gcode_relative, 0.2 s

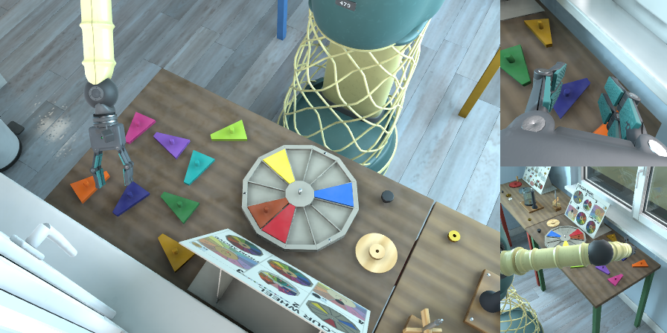R 916 -304 894, 62 47 -63, 61 -80 0, 64. Camera 1171 336 1977, -39 -28 -88, -53 85 -4

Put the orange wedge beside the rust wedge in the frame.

G91 G1 X16.0 Y-41.0 Z-1.7 A0.1 B-0.1 C0.1 S65.2
